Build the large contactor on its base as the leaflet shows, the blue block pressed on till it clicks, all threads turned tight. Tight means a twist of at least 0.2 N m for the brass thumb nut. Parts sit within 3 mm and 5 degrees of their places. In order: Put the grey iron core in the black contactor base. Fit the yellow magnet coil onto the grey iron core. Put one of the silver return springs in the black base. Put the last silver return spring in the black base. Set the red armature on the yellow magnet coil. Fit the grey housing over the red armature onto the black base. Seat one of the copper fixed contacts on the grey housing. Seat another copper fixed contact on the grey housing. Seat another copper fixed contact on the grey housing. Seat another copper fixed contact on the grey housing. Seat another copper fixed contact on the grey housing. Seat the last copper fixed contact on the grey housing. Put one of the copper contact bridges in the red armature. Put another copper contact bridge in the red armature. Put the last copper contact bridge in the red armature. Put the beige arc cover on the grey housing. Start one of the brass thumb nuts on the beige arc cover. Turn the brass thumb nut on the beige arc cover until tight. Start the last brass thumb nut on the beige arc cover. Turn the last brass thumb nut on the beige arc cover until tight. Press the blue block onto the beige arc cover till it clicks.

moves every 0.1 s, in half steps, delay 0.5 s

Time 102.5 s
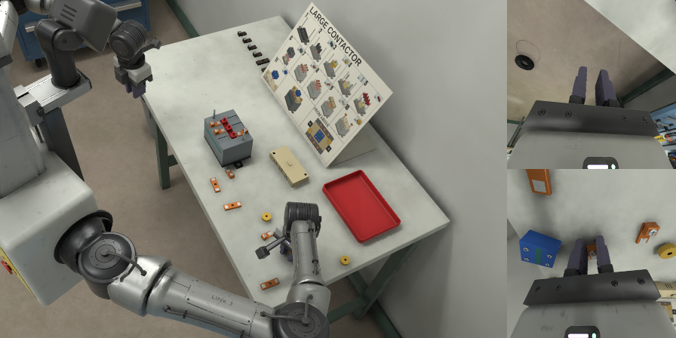C553 R552795400500600500431500572013e543725322 L442756498500600500574500433018e365699524

R498484505
R492468512500502500500
R475456537500504500500
R458456563500506500500
R444460586500508500500
R434464597500510500500
R431466601500512500500e516480609
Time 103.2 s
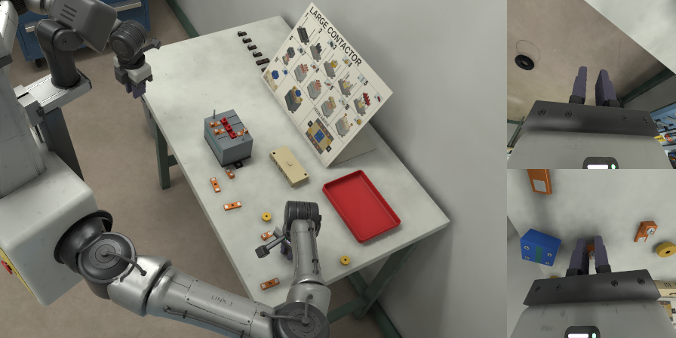C553 R552792401500600500431500572013e543724322 L442756498500600500574500433018e365699524

R431468601500510500500e510478611
R431468601500510500500e504480612
R432466602501510502500e497482611
R432468602501510502500e489480612
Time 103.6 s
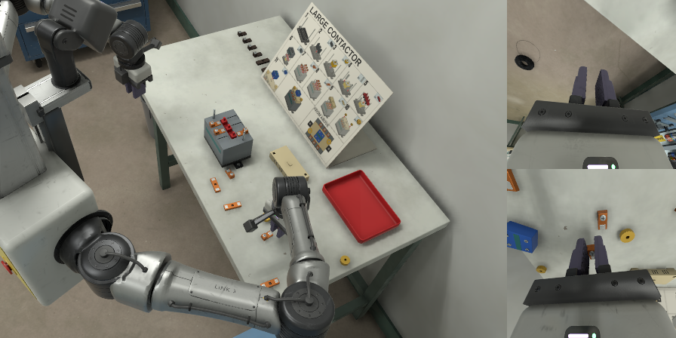C553 R541783416500600500435500576013e547722336 L442756498500600500574500433018e365699524

R431466601500510500500
R429468601500512500500
R429470601502512499500
R434476597502510499500
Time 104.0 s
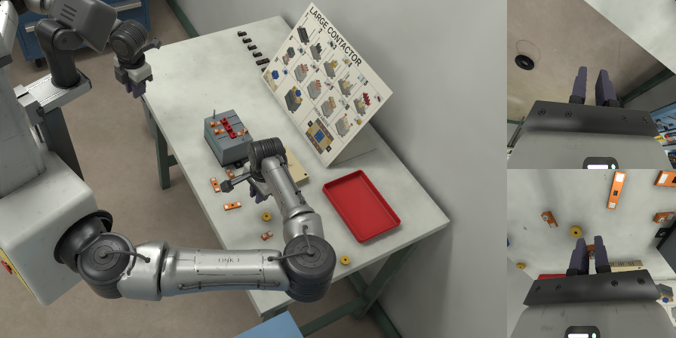C553 R527777437500600500441500581013e548718359 L442756498500600500574500433018e366699524

R439484588500508500500e459488595
R452500569500506500500e463492575
R467510550502506499500
R483516525
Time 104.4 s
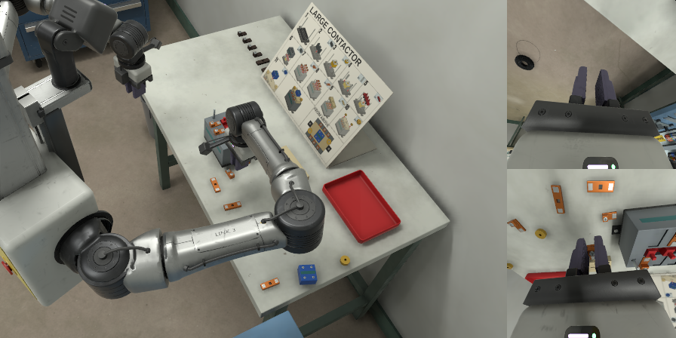C553 R513770458500600499448501585013e543714383 L442756498500600500574500433018e365699524

R493514510
hold
hold
hold
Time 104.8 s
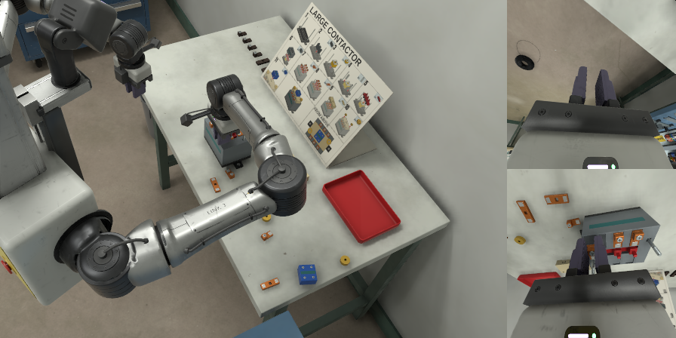C553 R503769473500600500452501588013e535713399 L442756499500600500574500433018e366699524

hold
hold
R500506500
R500512500
